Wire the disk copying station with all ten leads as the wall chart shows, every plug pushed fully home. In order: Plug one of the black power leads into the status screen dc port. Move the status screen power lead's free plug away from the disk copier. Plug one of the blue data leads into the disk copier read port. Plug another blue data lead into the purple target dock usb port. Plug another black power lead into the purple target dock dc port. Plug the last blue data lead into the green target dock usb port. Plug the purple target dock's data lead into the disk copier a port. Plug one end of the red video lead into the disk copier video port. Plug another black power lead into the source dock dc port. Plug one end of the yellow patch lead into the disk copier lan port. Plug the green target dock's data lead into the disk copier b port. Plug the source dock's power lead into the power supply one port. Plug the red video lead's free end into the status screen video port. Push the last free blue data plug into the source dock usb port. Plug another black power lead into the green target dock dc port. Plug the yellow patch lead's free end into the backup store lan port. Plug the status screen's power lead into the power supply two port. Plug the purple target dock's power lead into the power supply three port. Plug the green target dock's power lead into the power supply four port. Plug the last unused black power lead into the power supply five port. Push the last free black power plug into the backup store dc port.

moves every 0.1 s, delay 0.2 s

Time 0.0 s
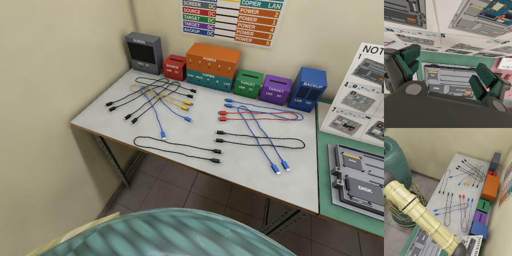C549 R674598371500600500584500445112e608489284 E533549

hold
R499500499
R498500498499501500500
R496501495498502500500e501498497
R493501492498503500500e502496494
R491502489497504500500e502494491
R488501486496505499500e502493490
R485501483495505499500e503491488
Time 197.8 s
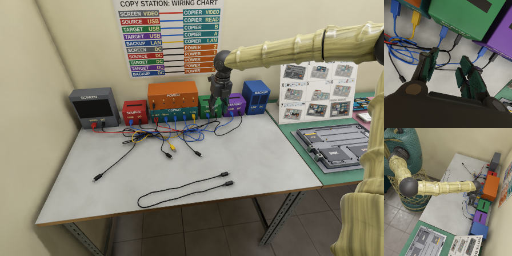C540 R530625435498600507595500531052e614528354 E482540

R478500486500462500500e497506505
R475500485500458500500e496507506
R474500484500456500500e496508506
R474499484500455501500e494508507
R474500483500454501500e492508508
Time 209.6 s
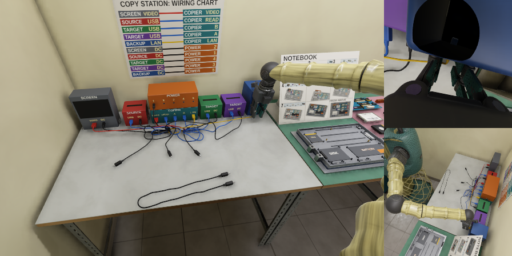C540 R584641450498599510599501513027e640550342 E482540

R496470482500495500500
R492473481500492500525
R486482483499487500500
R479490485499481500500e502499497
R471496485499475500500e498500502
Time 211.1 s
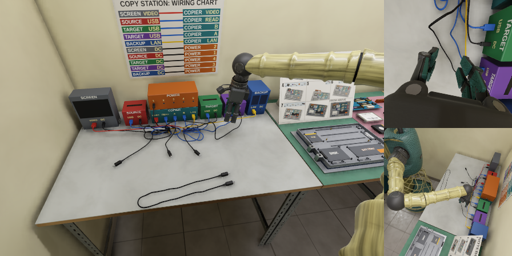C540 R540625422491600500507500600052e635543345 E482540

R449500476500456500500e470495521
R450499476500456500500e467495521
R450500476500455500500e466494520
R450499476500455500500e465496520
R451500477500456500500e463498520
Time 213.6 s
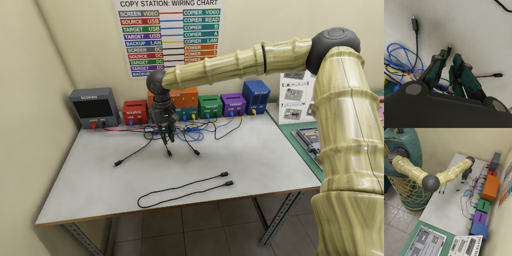C540 R474631391503600494409500459018e586540372 E482540

R499527501
R499519500
R499512500
R499506501
R499502502
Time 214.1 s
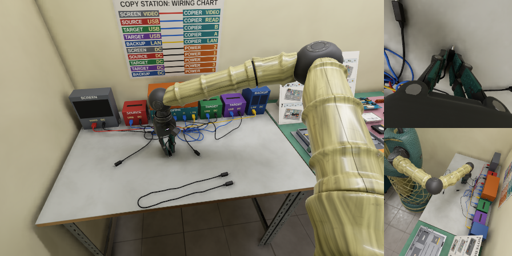C540 R473647392504600493410500456018e583548375 E482540

hold
R499501502
hold
hold
hold
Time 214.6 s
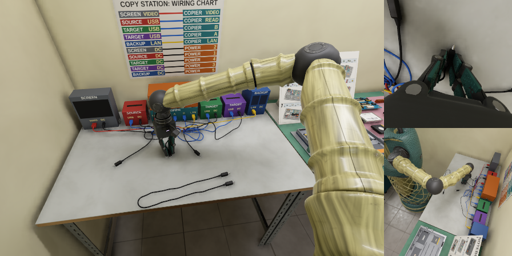C540 R473649393503600494410500456018e582549375 E482540

R500501501500500500491
hold
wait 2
R500498500
R500493500e503499499
R500483501500503500500e505494497
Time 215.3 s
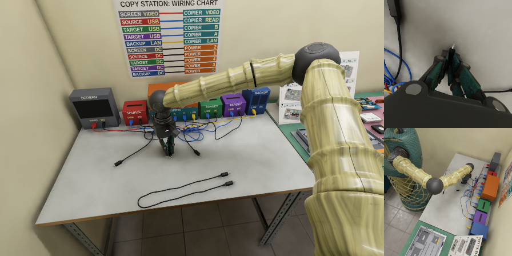C540 R473649393503600493410500456011e582549375 E482540

R499473503500507500500e504489496
R498470506501513500500e502487496
R498475508500520500500
R498480511500527500500
R498483513500534500500e500489497
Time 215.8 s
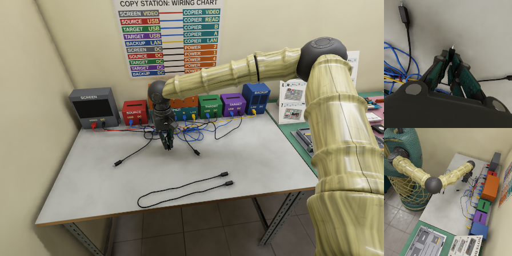C540 R473639394502600494406500466011e584545374 E482540

R497485513500539500500e500490497
R497488512500543500500e501488496
R498490511500544500500e499487496
R498490509501545500500e501486495
R499492507501545500500e500486495
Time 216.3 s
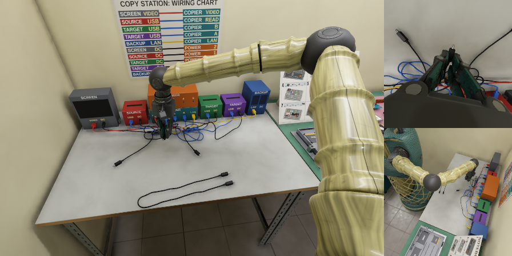C540 R472630401498600493404500530011e584539372 E482540

R499494505500545500500e499486495
R499495505500545500500e497485495
R499495505500545500500e496484495
R499494505500545500500e495483494
R499494505501545500500e493482494
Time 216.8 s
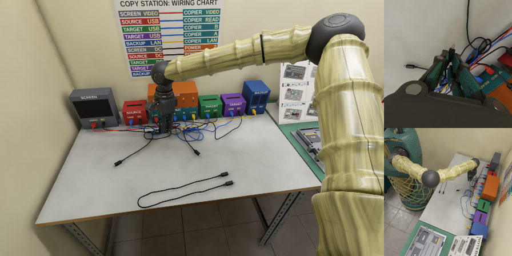C540 R471626405494600497458500591011e583531369 E482540

R499495505501545500500e492482494
R499494505500545500500e490480493
R499495505500545500500e488480493
R499494505500545500500e486480493
R499495507500544500500e485481493
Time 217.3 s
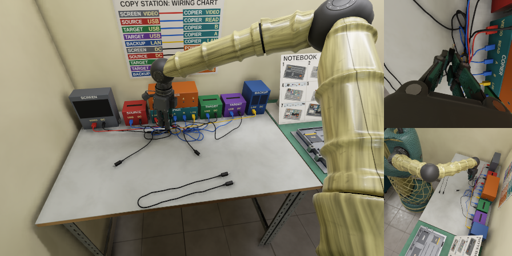C540 R471624408494600503539500592011e579522366 E482540

R498495511501541500500e483484495
R497495517501536500500e482488497
R497496522500530500500e482493499
R497498523500522500500e484499502
R497498523500515500500
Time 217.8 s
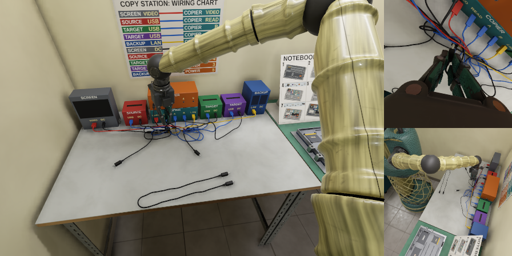C540 R470621413497600507592500539011e571513363 E482540

R497498518500509500500
R498499512
R498500507
hold
hold
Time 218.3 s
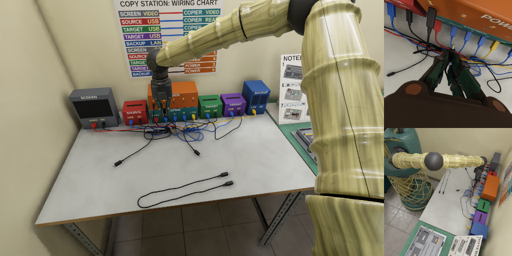C540 R469620424499600507599500514011e564513364 E482540

R500499499
hold
hold
R499500503500500500494
R498500508500501500494
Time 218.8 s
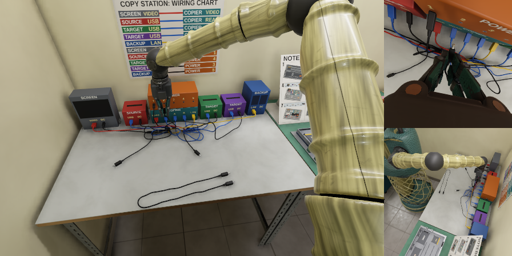C540 R468620424499600507599500514011e564514364 E482540

R497500514500501500494
R496500517e494510506
R497500516499500500500
R498500513
R498499510
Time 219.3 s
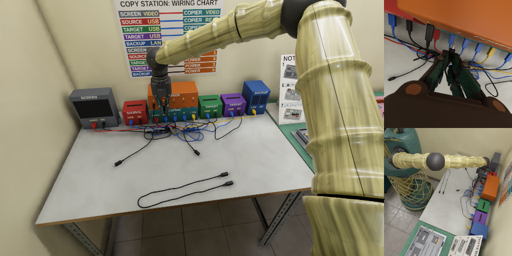C540 R467620430499600507599500514010e562516366 E482540

R498500508501500500500
R499500506
R499500506
hold
R498500504
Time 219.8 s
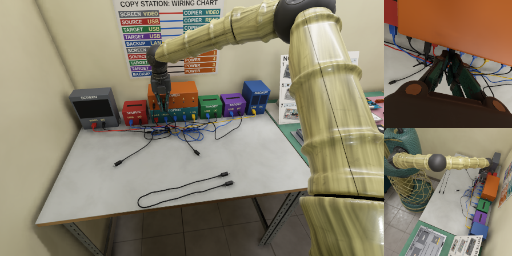C540 R466620435499600506599500513010e559519368 E482540

hold
hold
R498500505
R498500506
R498500508502500501500
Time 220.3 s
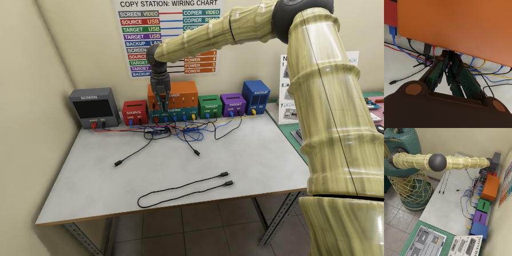C540 R466620435500600505599500513010e559519368 E482540

R498501510
R498500508502499500500
R498500509
hold
R499501509503500501500
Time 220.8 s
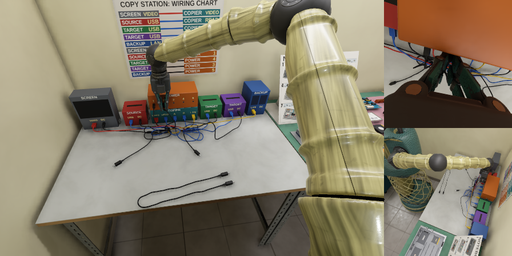C540 R466620436500600505599499513010e558519369 E482540

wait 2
R499500507502500501500
R499500504
R499500502501500500500
R500500500500500500513
hold
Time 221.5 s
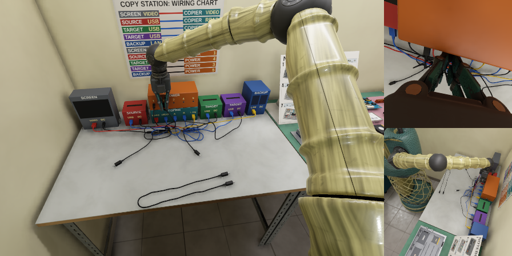C540 R466620436500600505599499514010e558519368 E482540

R500500499
R500499499
R500498499
R500495497
R500491494e505496497
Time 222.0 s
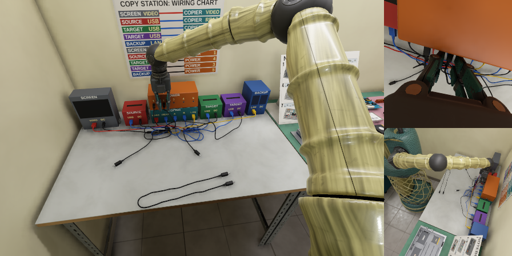C540 R466620436500600505599499513024e558519368 E482540

R502487488500498500500e509493495
R504487482500494500528e513490494
R506490480500489500500e515491494
R507495482500485500500e517496496
R508500486500480500500e518503499
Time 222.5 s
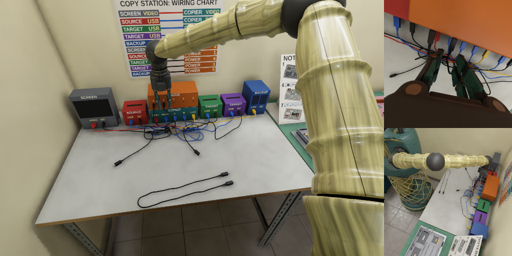C540 R468615430500600506598499520040e562515366 E482540

R509502489500474500500e520507501
R511503488500468499500e523510502
R512504487500463500500e525512502
R513505485499459500500e527514501
R515505485499457500500e528516501
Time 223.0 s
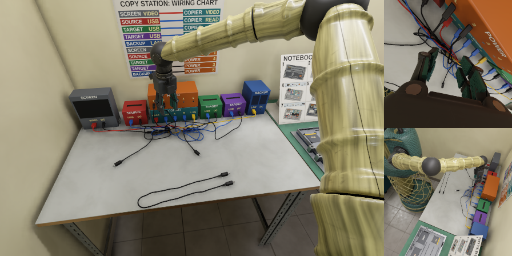C540 R473615422497600506578499562052e573517365 E482540

R515504485500455500500e528516500
R515504484500455500500e527517500
R515505484499455500500e524517500
R515505485499455500500e523516499
R515505484500455500500e521515499
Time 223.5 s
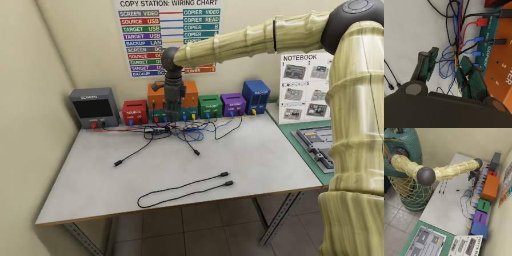C540 R481617414494600502509499600052e588524365 E482540

R515505484500455500500e520514498
R515504484499455500500e518514498
R515504484499455499500e517514498
R515505485500454499500e516512498
R515505484500454500500e515511497
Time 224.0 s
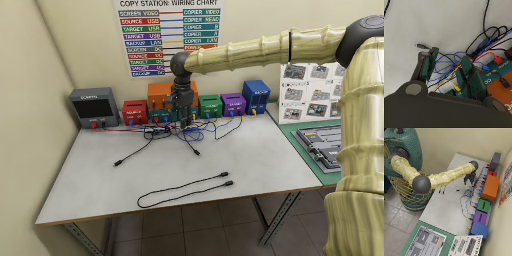C540 R489620406495600496431499573052e599532364 E482540

R515504484499455500500e515511497
R515504484499456499500e514511497
R514504486499458499500e512509497
R513505487499461499500e511508497
R511503488500466500500e511506496
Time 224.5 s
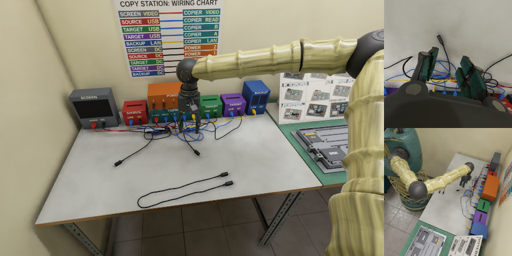C540 R497623398500600494400500498052e608538362 E482540

R510503490500471500500e510504496
R508502492500477500500e506503497
R505501494500482499500e504504499
R503501496500488499500e504503499
R502501497499493500500e502501499
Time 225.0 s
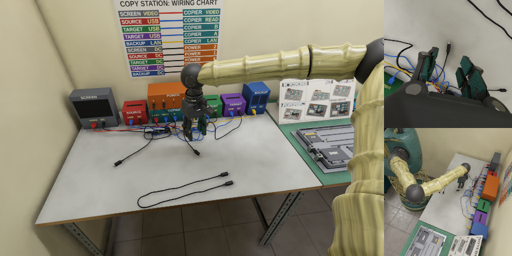C540 R503624393503600495416500446052e613541360 E482540

hold
hold
hold
hold
R499505500500500500474
R499513501
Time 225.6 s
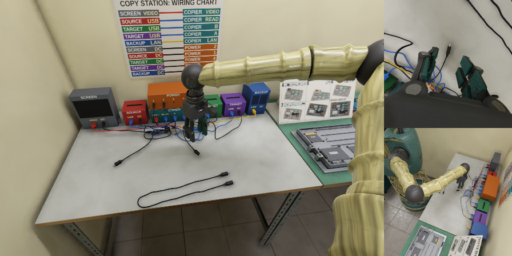C540 R504624392504600494421500438052e614542360 E482540

R498524502500499500500
R496533503e493512508
R496536503501499500500e492516509
R497534503501499500500e493515508
R498528502e494512506
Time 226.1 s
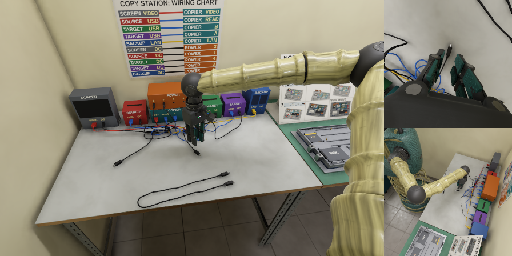C540 R503634393504600494422500438026e612545362 E482540

R499521500e496509504
R499513500500500500500e499505502
R500507500e500503501
R500503500
hold
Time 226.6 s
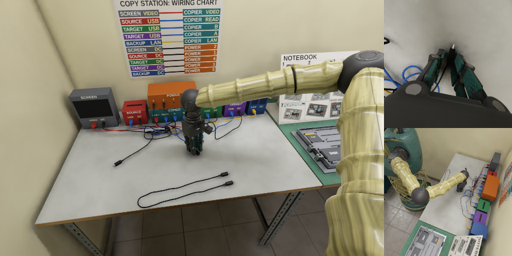C540 R502648393504600495422500437026e609551365 E482540

hold
R500501500500500499483
hold
hold
R500501500500500500500
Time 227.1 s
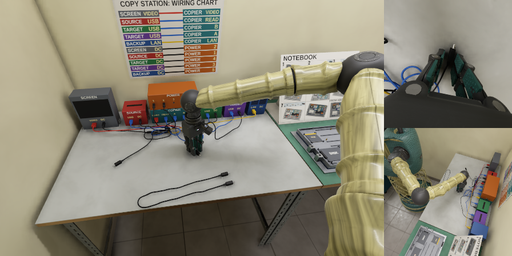C540 R502648394504600495422500437023e609552365 E482540

R500498500
R500492500
R500483500500502500500
R499475500500504500500
R498475501500509500500e504492496
